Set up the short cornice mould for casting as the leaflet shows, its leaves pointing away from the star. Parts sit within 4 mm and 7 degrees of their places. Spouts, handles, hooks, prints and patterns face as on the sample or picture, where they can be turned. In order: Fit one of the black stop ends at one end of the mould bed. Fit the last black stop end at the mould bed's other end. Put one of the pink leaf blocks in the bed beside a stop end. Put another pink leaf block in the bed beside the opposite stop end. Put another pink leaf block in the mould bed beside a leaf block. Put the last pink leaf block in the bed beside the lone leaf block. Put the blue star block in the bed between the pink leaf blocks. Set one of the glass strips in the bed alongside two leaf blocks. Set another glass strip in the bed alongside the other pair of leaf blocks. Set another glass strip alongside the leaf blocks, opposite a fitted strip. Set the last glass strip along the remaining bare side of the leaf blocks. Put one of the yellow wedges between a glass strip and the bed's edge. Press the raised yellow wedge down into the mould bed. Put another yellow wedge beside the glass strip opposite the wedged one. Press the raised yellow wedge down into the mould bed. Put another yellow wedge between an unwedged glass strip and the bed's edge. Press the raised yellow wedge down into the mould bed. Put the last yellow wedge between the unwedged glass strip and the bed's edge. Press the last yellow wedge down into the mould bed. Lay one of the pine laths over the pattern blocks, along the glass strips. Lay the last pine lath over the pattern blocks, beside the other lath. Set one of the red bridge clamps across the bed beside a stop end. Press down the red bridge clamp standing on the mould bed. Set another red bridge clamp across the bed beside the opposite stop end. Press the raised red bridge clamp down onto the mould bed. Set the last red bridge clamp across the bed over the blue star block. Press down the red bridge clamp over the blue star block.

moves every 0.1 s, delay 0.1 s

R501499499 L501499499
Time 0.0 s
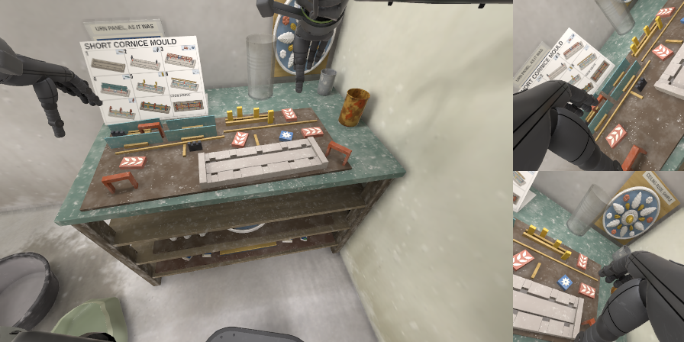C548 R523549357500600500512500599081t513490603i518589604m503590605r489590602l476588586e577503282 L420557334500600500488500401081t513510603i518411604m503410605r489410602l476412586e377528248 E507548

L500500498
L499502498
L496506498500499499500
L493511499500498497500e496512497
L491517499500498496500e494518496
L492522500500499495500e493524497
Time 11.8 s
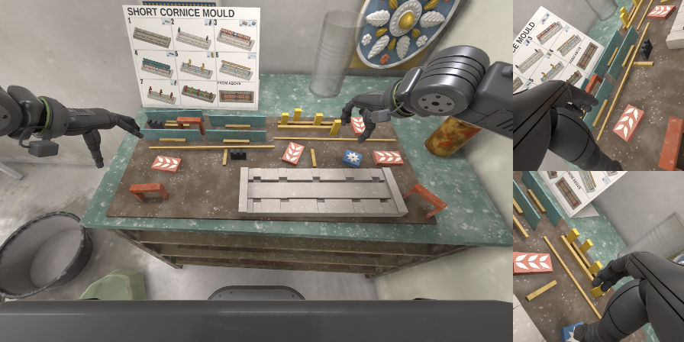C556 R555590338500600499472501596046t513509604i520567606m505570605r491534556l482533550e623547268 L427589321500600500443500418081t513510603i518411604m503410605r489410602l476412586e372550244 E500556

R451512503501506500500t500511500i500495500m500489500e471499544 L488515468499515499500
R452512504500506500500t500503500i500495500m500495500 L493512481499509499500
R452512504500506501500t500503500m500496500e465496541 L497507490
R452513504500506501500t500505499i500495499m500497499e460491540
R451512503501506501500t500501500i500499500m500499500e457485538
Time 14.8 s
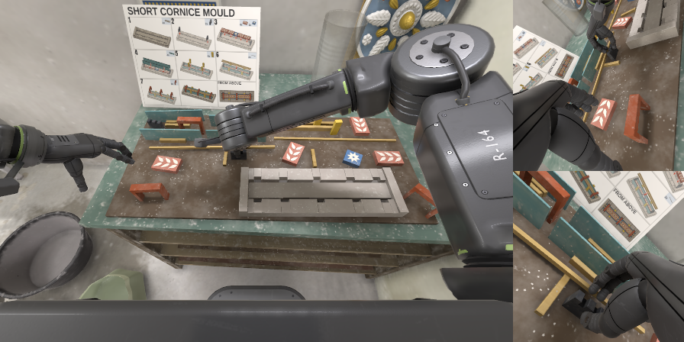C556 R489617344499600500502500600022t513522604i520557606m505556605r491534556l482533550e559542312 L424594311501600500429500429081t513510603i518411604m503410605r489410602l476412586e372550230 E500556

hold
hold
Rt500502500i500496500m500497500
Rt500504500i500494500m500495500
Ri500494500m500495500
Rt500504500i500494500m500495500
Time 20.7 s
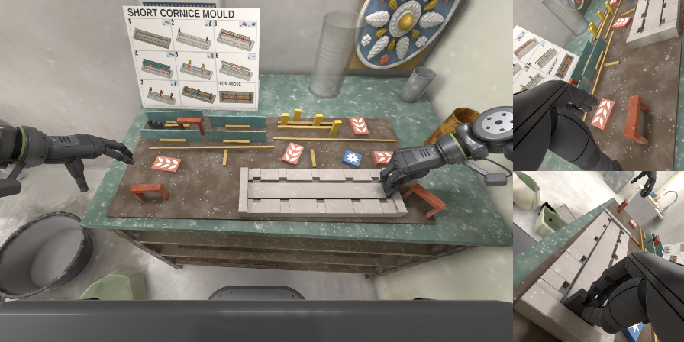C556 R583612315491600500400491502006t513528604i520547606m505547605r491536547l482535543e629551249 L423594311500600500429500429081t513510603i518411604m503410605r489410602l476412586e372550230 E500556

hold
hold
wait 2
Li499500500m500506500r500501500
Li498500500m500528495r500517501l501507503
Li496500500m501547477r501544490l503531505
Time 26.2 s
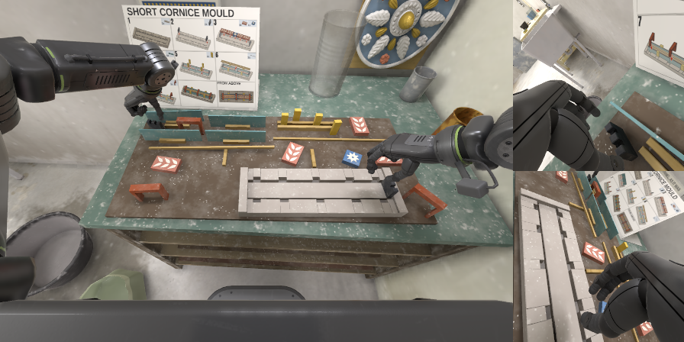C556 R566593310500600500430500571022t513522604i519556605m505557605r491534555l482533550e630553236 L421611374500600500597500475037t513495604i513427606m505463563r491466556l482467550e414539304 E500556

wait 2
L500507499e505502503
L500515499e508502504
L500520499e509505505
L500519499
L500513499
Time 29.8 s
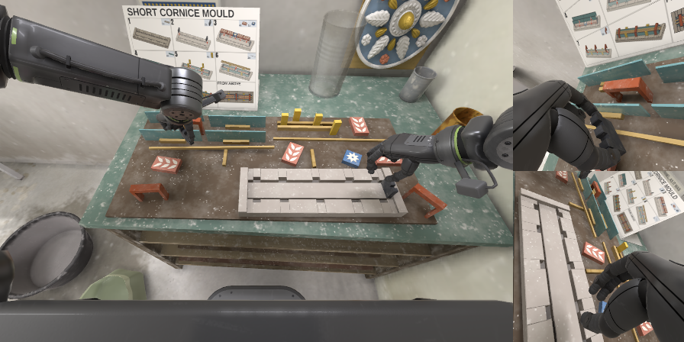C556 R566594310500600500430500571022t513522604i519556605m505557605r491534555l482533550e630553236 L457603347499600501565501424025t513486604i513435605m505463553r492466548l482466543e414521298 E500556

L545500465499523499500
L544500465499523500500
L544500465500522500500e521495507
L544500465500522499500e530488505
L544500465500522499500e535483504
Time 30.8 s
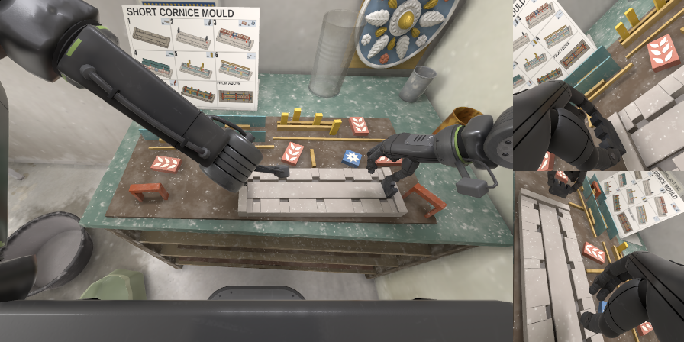C556 R566593310500600500430500571022t513522604i519556605m505557605r491534555l482533550e630553237 L494604318499600500507501400025t513486604i513435605m505462552r492465547l482465543e436514303 E500556

L506510493e504513507
hold
hold
hold
hold
L498503500499499499500
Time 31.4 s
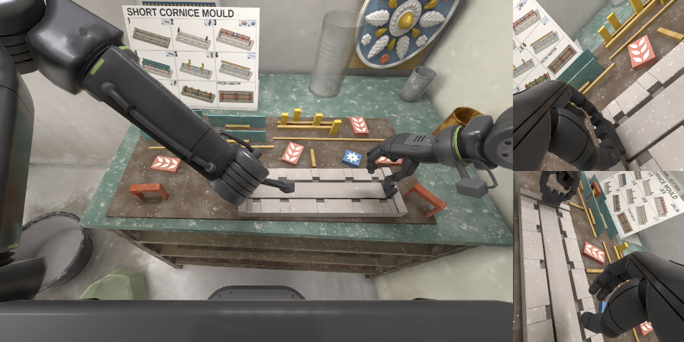C556 R566594310500600500430500571022t513522604i519556605m505557605r491534555l482533550e630553237 L498609315500600501499501400025t513486604i513435605m505462552r492465547l482465543e439519306 E500556

L498507500499499498500
L498511500499499498500
L498512500
L498510500
L498507499
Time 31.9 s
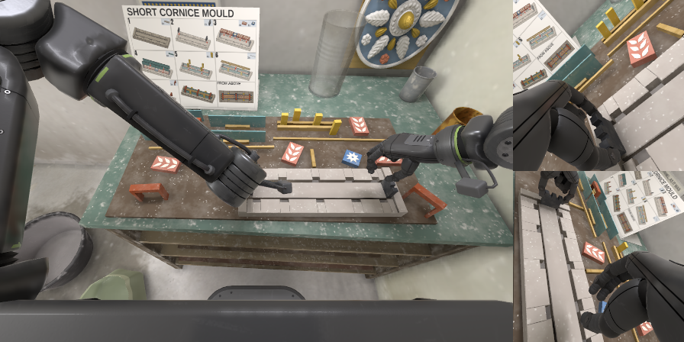C556 R566594310500600500430500571022t513522604i519556605m505557605r491534555l482533550e630553237 L497612315502600499500499400025t513486604i513435605m505462552r492465547l482465543e439522307 E500556

L498503499
hold
hold
hold
Lt501493499i500507499r500499500
L499501499t499500500i500500501r500500499
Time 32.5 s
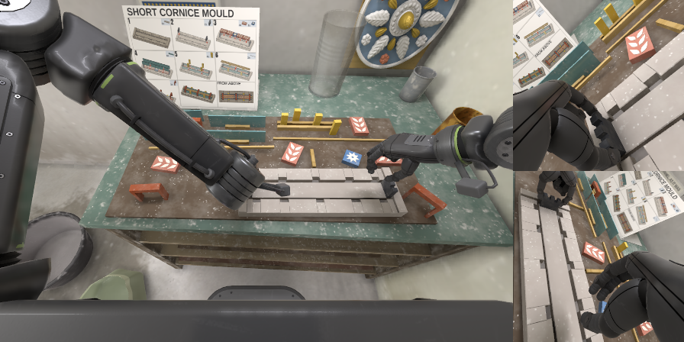C556 R566594310500600500430500571022t513522604i519556605m505557605r491534555l482533550e630553237 L497614315502600499500499400025t513486604i513435605m505462552r492465547l482465543e439523308 E500556

Lt500501500i500499500r500501500
Lt500502500i501499500r500501500
Lt500502500i500498500
L499498500t500503500i500498500
L499490499t500506500i500494500m500501504r500500503l500500501
L499481499m500502506l501502503e496485493
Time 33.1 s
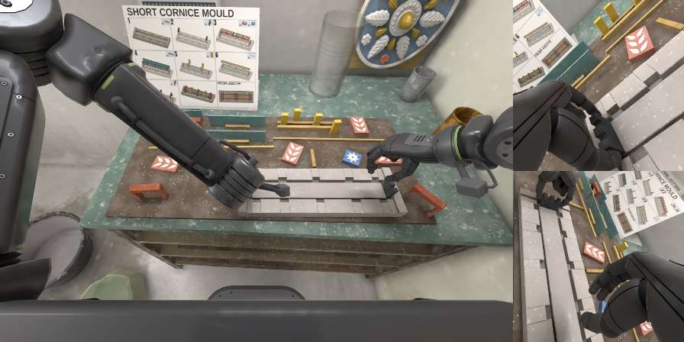C556 R566594310500600500430500571022t513522604i519556605m505557605r491534555l482533550e630553237 L497614315502600499500499400030t513490605i513432606m505462552r492466547l482465543e439523308 E500556

L499476499m500501507r500501506l501502504e494481491
L500476499m500500505l500501502e495481490
L500483499m500500504r500500502l500500501
Lm500500503r500500502l500500501
hold
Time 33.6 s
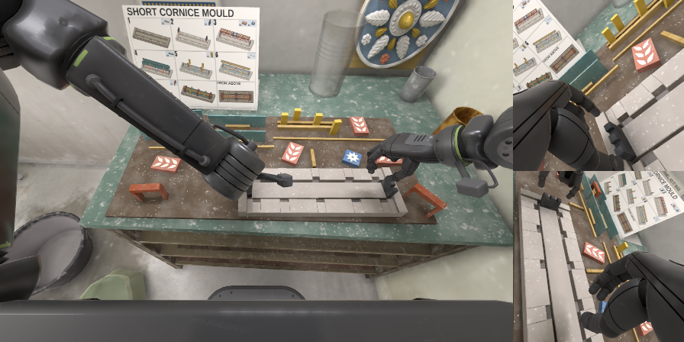C556 R566593310500600500430500571022t513522604i519556605m505557605r491534555l482533550e630553237 L497605315502600499500499400037t512495604i513427606m505464560r492467553l482467547e437516304 E500556

Ll500500501
Lr500500501l500500501
Lr500500501l500500501
Lt500501500i500498500m500500503
Lt500506500i502492500m499496519
Lt500512500i505487500m499476537l500500501
Lt500514499i505487499m499456538
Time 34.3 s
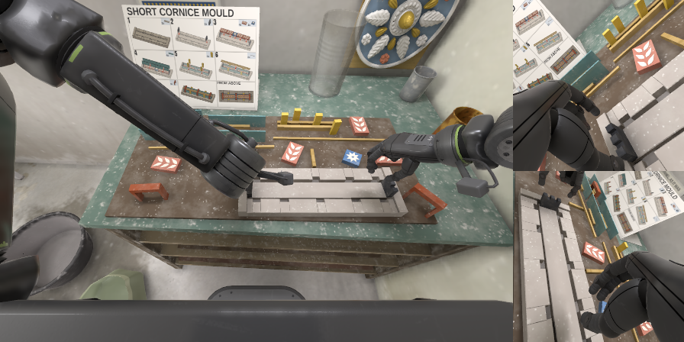C556 R566593310500600500430500571022t513522604i519556605m505557605r491534555l482533550e630553237 L497605315502600499500499400038t513495604i513426606m505464564r492467555l482467549e436516304 E500556

Li505492498m501455523
Lm502467507
Lm501484500
hold
L497500500t500498501i500501500m500503500
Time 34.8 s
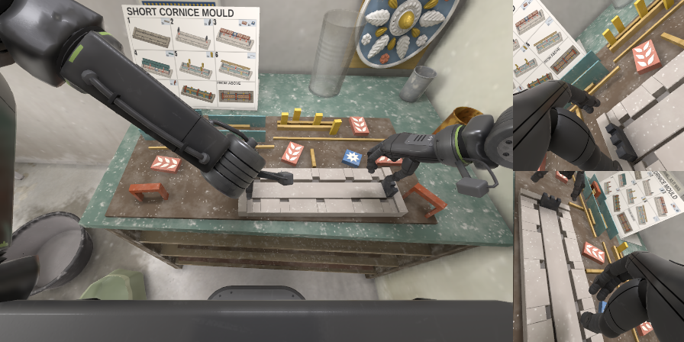C556 R566593310500600500430500571022t513522604i519556605m505557605r491534555l482533550e630553237 L497605315502600499500499400081t513510603i519414605m505413606r492467555l482467549e436516304 E500556

L489501503500501500500t500492501i500506500m500510500
L477502507500502500500t500489501i500509500m500512500
L462504512500503500500t500489501m500511500
L451506516500504500500i501502499m500505500
L444507519501505501500t500496499i501502499m500504500e430523480
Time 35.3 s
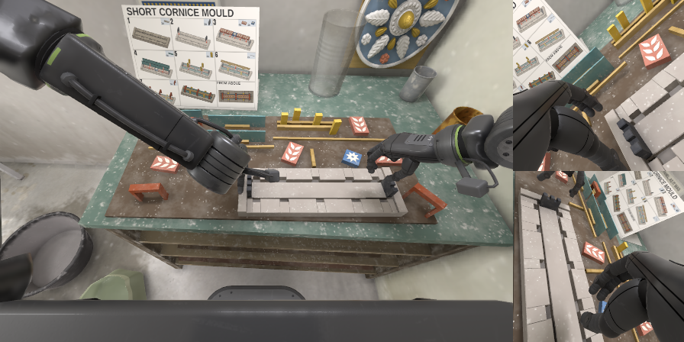C556 R566593310500600500430500571022t513522604i519556605m505557605r491534555l482533550e630553237 L490605318502600499498499400065t513501605i519424606m505423605r492467555l482467549e428517302 E500556

L441508520501505501500t500500499i500499500m500501500e422536473
L440508520501505501500i500504500m500504499e421545464
L440508520500505501500t500500499i500502500m500501500e430545457
L440508520501505501500t500501500i500501500e440544452
L440508521501505501500t500494500i500502500m500503500r500500499e450541450
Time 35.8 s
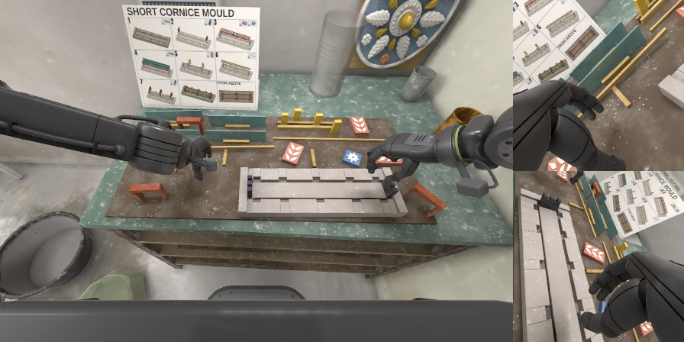C556 R566593310500600500430500571022t513522604i519556605m505557605r491534555l482533550e630553236 L466609327501600499490499400057t513497605i520427605m505428605r492467555l482467549e396531290 E500556

L442509520501504501500t500498500i500501500m500499500r499500500e461535453
L446511519501504501500t500495500i500503500m500502500e471528459
L457513514501503500500t500501500i500499500m500498500r500500501e483521471
L470514510501503500500i500499500l501500501e491513483
L484510505
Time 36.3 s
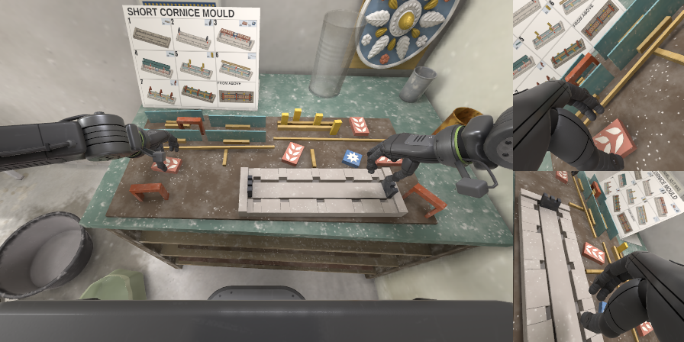C556 R566593310500600500430500571022t513522604i519556605m505557605r491534555l482533550e631553237 L442614336500600500483500401052t513493605i520428605m505428605r491467555l482467549e380545271 E500556

hold
R500500499
hold
hold
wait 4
L501505499
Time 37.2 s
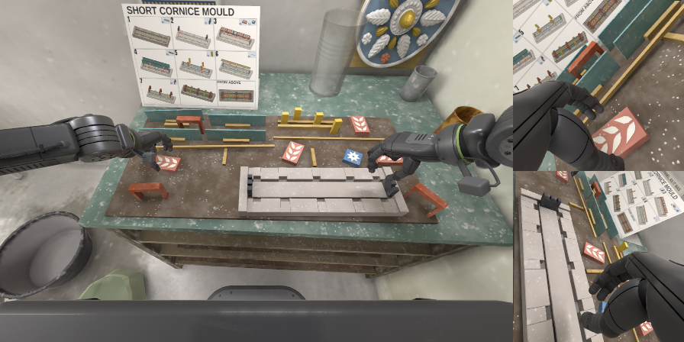C556 R566593310500600500430500571022t513522604i519556605m505557605r491534555l482533550e630553237 L438616338500600500482501402055t513495605i520427605m505427605r492467556l483467550e378546268 E500556

L501510500499500501500
L501514500
L500514500
L500510499
hold
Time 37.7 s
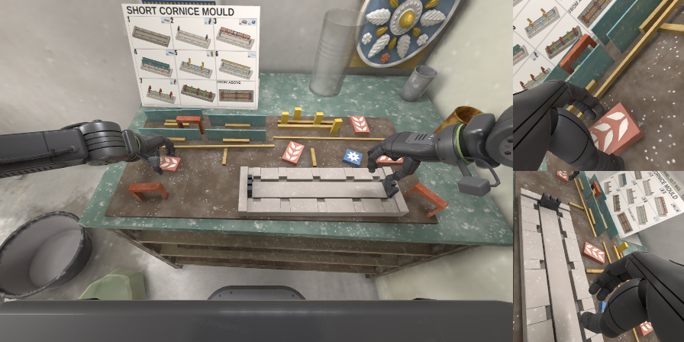C556 R566593310500600500430500571022t513522604i519556605m505557605r491534555l482533550e630553237 L438620338499600499482499402055t513495605i520427605m505427605r492467556l483467550e379548270 E500556

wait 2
Lt500499500i500503500m500503500
Lt500497500i500505500m500505500
Li500505500m500505500
Li500505500m500505500
Lt500498500i500505500m500505500
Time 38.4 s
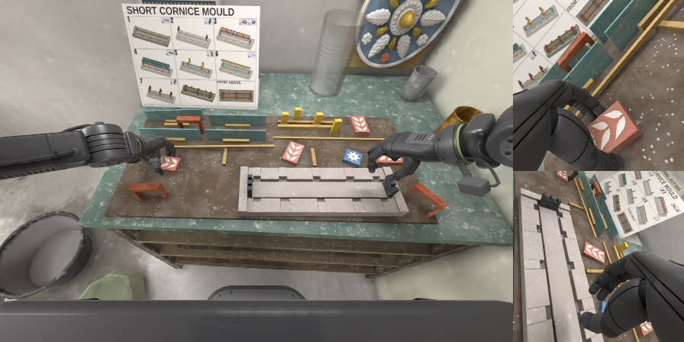C556 R566593310500600500430500571022t513522604i519556605m505557605r491534555l482533550e630553237 L438621338499600500482499402049t513493605i520431605m505431605r492467556l483467550e380548271 E500556

Lt500497500i500505500m500505500
Li500505500m500505500
Lt500496500i500505500m500505500
Lt500499500i500501500m500501500
Lt500493499i500502499m500502499r500500499l500500499
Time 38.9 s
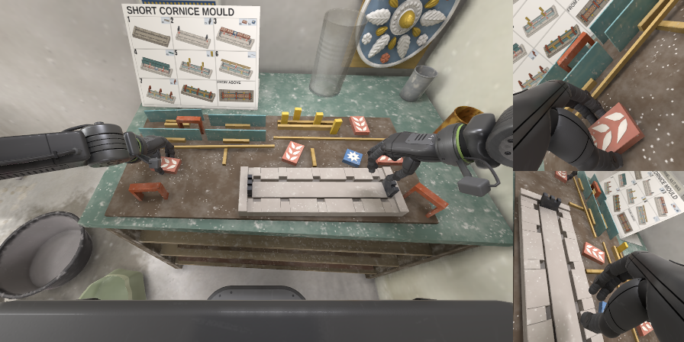C556 R566593310500600500430500571022t513522604i519556605m505557605r491534555l482533550e630553237 L438621338499600500482499402041t513491605i520438606m505438606r492467556l483467550e379548271 E500556

Lt500488498i499504499m500503498r500500497l500500498
Lt501487498i499505499m500505498
L500497499t501487498i499507499m500507498l501500498
L500487499t501488499i499508499r500500498l501500498
L501474499r500500498
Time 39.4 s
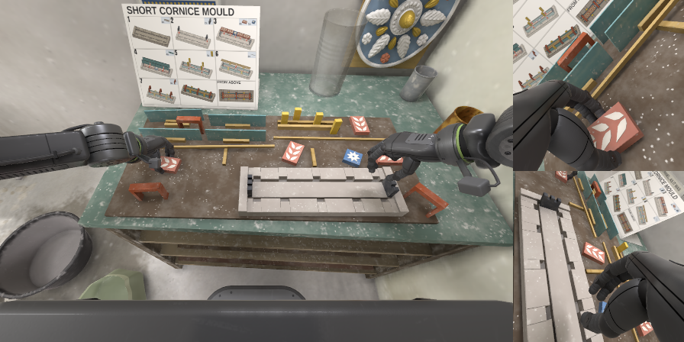C556 R566593310500600500430500571022t513522604i519556605m505557605r491534555l482533550e630553237 L438621338499600499482499402040t513489604i520437605m505437605r492467553l483467548e379548271 E500556

L506458498501499500500r500500498l500500498
L514449495e499482497
L531456489500498500500t501486499i500506499m500506499r500500498l500500498e509480513
L548470484500497500500e517481529
L560486481500496500500e527485543
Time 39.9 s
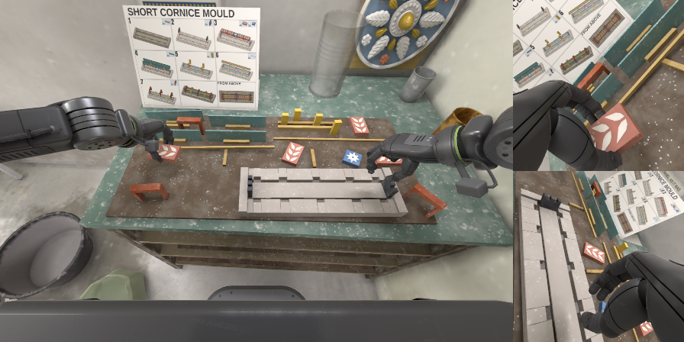C556 R566593310500600500430500571022t513522604i519556605m505557605r491534555l482533550e631553237 L443606336500600500484500401040t513490605i520438605m505438605r492467551l483467546e379543270 E500556

L565494480500496500500t501487498r500499498l500499499e538487552
L566498479500496499500e546487554
L566499478500496499500e557480554
L566499478500495499500e569469551
L566499479500495499500r499499499l500499499e581461544
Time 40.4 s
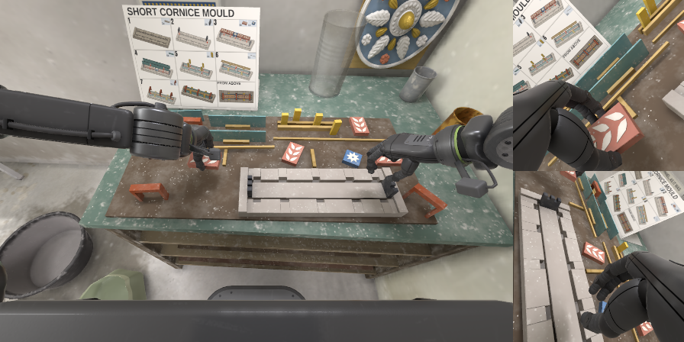C556 R566594310500600500430500571022t513522604i519556605m505557605r491534555l482533550e630553237 L473602327500600500491500400040t513490604i520438605m506438605r492466548l482466544e396536291 E500556

L565500479500496500500e589458534
L564501479500496500500e593460522
L560507480500496500500e592468512
L553514482500496499500e580487508
L538522486e557506508
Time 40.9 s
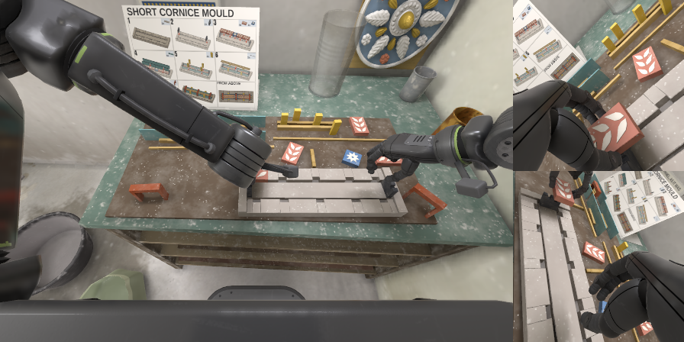C556 R566594310500600500430500571022t513522604i519556605m505557605r491534555l482533550e630553237 L501603318499600500498500400040t513490604i520438605m506438605r491465547l482465543e434519305 E500556

L522525491500499499500e535517508
L509518496
L503509498
hold
hold
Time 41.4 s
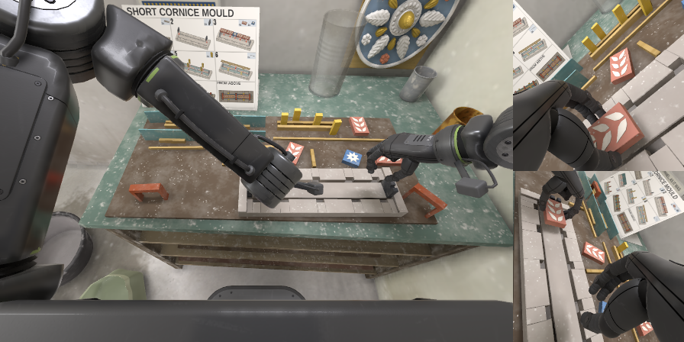C556 R566593310500600500430500571022t513522604i519556605m505557605r491534555l482533550e630553237 L510611315500600500499500400040t513490604i520438605m506438605r491465547l482465543e451523308 E500556

L499499499
hold
hold
L498499499
L497499500
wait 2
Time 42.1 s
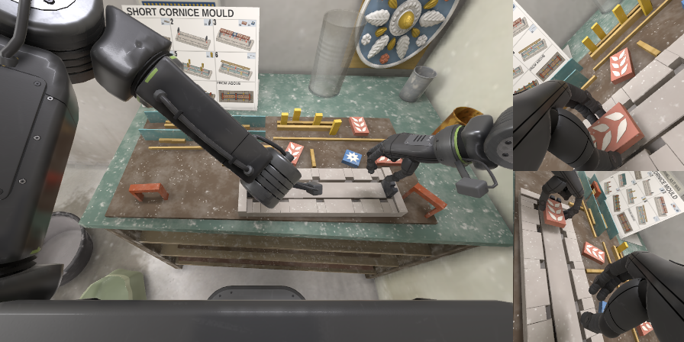C556 R566593310500600500430500571022t513522604i519556605m505557605r491534555l482533550e630553237 L509611315500600500499500400040t513490604i520438605m506438605r491465547l482465543e450523308 E500556

hold
hold
L497503500t502487499m499507498r500499499
L495506501501499501500
L495511501
L496514500
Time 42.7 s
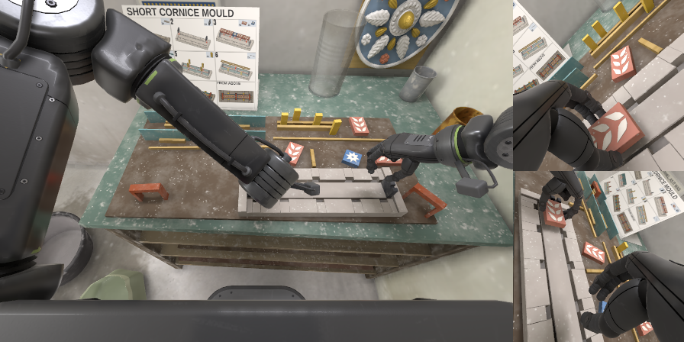C556 R566593310500600500430500571022t513522604i519556605m505557605r491534555l482533550e630553237 L508613316499600501500501400040t514490605i520438605m505438605r491464547l482465543e450523308 E500556

L497512499500500500500
L497508499
hold
hold
hold
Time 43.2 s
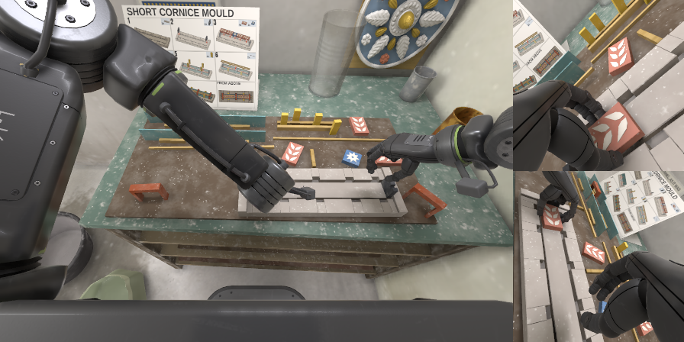C556 R566593310500600500430500571022t513522604i519556605m505557605r491534555l482533550e630553237 L507617316499600501500501400040t514490605i520438605m505438605r492464547l482465543e451527309 E500556

L499500500500502499500t499487499r500499500
L499500500499504499500
L498500500500504499500
hold
hold
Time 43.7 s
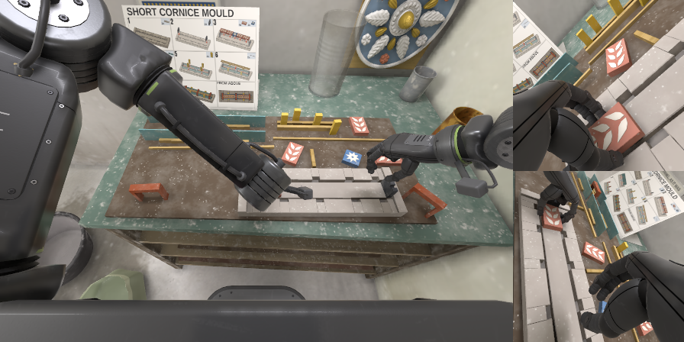C556 R566593310500600500430500571022t513522604i519556605m505557605r491534555l482533550e630553237 L507617316500600500496500400040t514490605i520438605m505438605r492464547l482465543e449527309 E500556

hold
R499491499 L499501499500500500500t499490499i499505499m500504499
R499482499 Lt500497500i500502500m500501500
R499477499 Lt500501500i500499500m500499500
R499478499 Lt500502500i500499500m500499500
R499484499 Lt500502500i500498500m500498500
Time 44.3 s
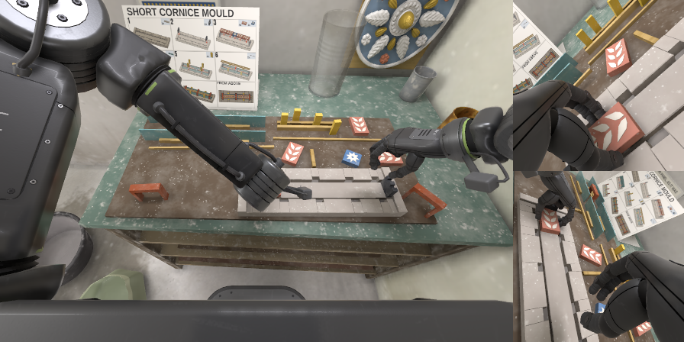C556 R566589310500600500430500571022t513522604i519556605m505557605r491534555l482533550e630552237 L507617316500600500496500400041t514491605i520437605m505437605r492464547l482465543e449527309 E500556

L500499499t500503500i500497500m500498500
L500488499t500506500i500491500m500493500r500501501l500501501e498489497
L500474500t499507500i500488500m500491500l500501503e495479493
L499459499t499503500i500491500r500502505e489470488
L499450499t499499500i500497500r500501503l501501505e485466484
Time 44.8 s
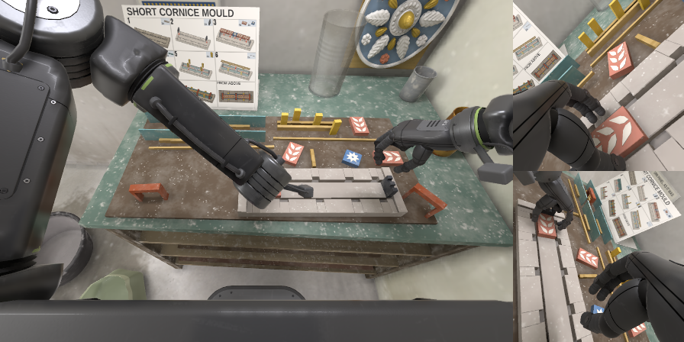C556 R566585310500600500430500571022t513522604i519556605m505557605r491534555l482533550e630552237 L507613316500600500496500400054t514496605i520429605m505431605r492465548l482466544e448524308 E500556

L499446499t499497500r500501503e483465482
L499446499i500501500r500501504l500501503e482467481
L499452498
L499462498r500500503l500500501
L499477499
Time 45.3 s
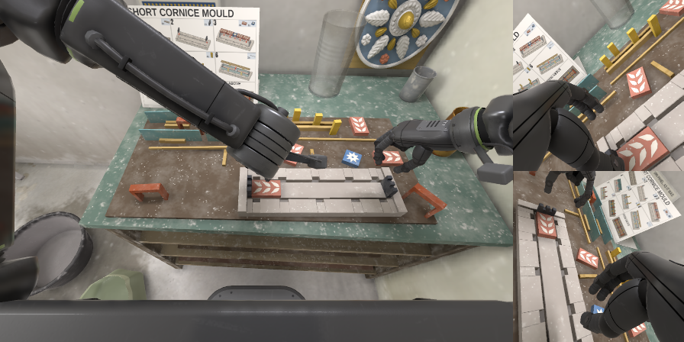C556 R566585310500600500430500571022t513522604i519556605m505557605r491534555l482533550e630552238 L507591316500600500496500400056t513495605i520426605m505427605r492467554l482467549e441509301 E500556

L499489500
Lr500500501
hold
hold
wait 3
R498499499
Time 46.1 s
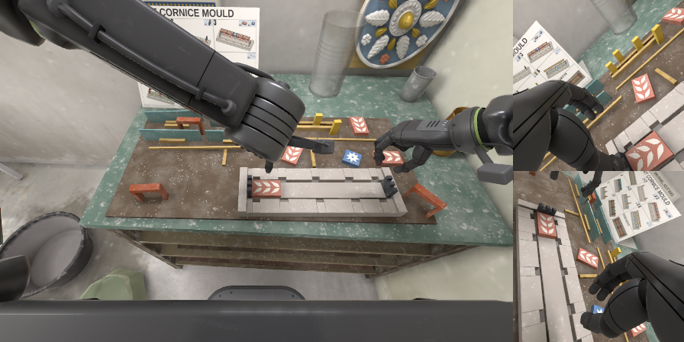C556 R566585310500600500430500571022t513522604i519556605m505557605r491534555l482533550e630552238 L507585316500600500496500400056t513495605i520426605m505427605r492466556l482467550e439506299 E500556

hold
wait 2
R499500499
R499504499e500505501 L499504499e501504500
R499512499e500513501 L499512499e501512500
R499521499e500520500 L500522499e502521501
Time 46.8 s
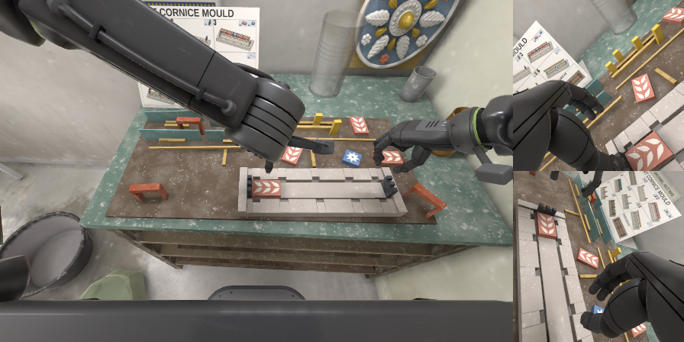C556 R566585310500600500430500571022t513522604i519556605m505557605r491534555l482533550e630552238 L507585316500600500496500400056t513495605i520426605m505427605r492466556l482467550e439507299 E500556

R500528499e500524500 L500529499e502527502
R500529499e500526500 L499529499e501528502
R499527499e500525500 L499527499e500527501
R499524499e500525501 L499524499e499525500
R499520499e500525502 L499520499e498523498
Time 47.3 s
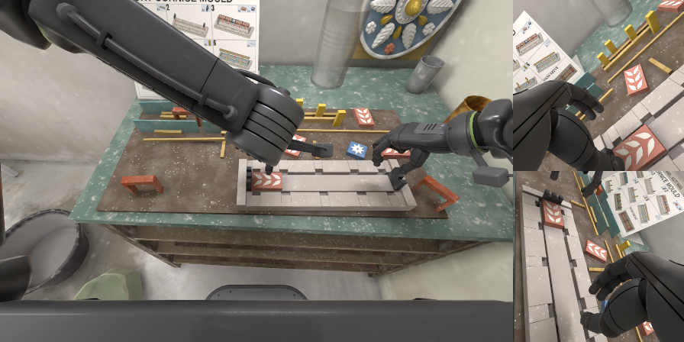C556 R566587310500600500430500571022t513522604i519556605m505557605r491534555l482533550e630552237 L507587316500600500496500400056t513495605i520426605m505427605r492466556l482467550e439507299 E500556

R499511499e500518502 Le498515497
L499504499
hold
hold
hold
